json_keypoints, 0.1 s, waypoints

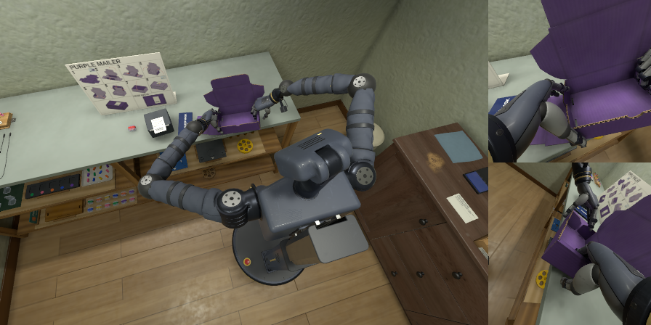R 561 -44 869, 0 0 -100, 25 97 0, 23, tips 15 28 125, 21 66 125, 4 66 126, -13 67 122, -28 69 110. L 598 172 851, 5 -57 -82, -99 6 -10, 96, tips 15 14 122, 22 -106 124, 6 -107 125, -12 -108 121, -28 -106 101. Base. Camera -113 254 1810, 42 -14 -90, -27 -96 2
{"right": {"points": [561.2, -43.4, 988.6, 555.9, -64.6, 868.6, 566.9, -22.6, 868.5], "thumb": [15.0, 27.7, 124.5], "index": [21.0, 65.9, 125.3], "middle": [3.6, 66.4, 126.0], "ring": [-13.1, 66.9, 121.5], "little": [-27.9, 68.8, 109.7]}, "left": {"points": [592.1, 239.9, 949.8, 540.2, 175.2, 845.5, 655.4, 168.2, 857.0], "thumb": [14.5, 13.9, 122.2], "index": [22.3, -106.0, 124.2], "middle": [6.4, -107.0, 124.6], "ring": [-12.1, -108.4, 120.5], "little": [-28.2, -106.5, 100.9]}, "base": [0.0, 0.0, 0.000]}

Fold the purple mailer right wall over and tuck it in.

{"right": {"points": [562.2, -44.9, 982.4, 556.2, -65.4, 862.4, 567.1, -24.5, 862.4], "thumb": [15.2, 27.8, 124.5], "index": [20.9, 64.6, 125.0], "middle": [3.4, 65.6, 126.0], "ring": [-13.1, 66.7, 121.2], "little": [-26.9, 65.8, 108.7]}, "left": {"points": [594.4, 244.1, 949.4, 544.0, 177.8, 846.7, 654.3, 171.9, 856.3], "thumb": [13.6, 12.6, 122.5], "index": [1.8, -117.9, 112.6], "middle": [14.2, -89.1, 124.6], "ring": [-12.1, -108.6, 120.5], "little": [-28.1, -106.2, 100.5]}}
